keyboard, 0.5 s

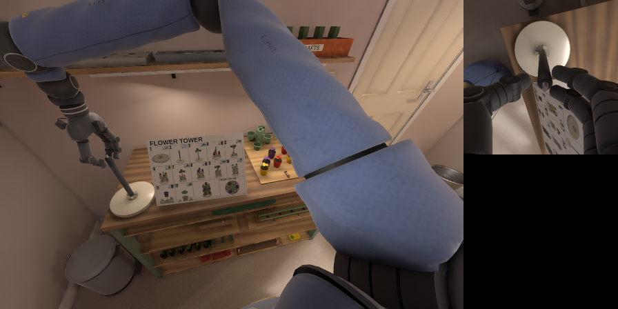R -461 387 447, 0 100 0, 6 0 100, 27, tips 0 -25 176, 15 24 178, -15 24 178. Base. Head -25 39. Camera 648, 0 63 77, 100 0 0

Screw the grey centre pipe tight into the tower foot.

> a2 f1 z2
